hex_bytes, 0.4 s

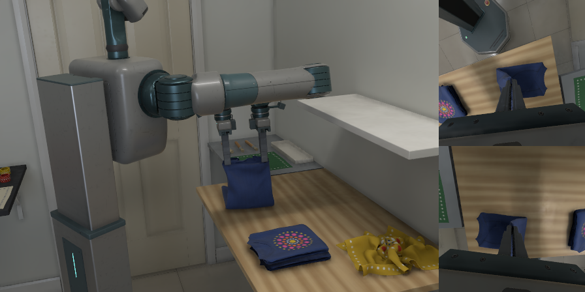R 144 593 1690, 5 100 -4, 8 -5 -100, 5. L 2 593 1676, 6 100 -4, -8 4 100, 5. Base. Camera 764, -1 30 95, 100 5 0

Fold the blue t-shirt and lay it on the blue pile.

7D354C99D74B7FE7F9F3D831AB898F8BA7FC7FAFFF800800800
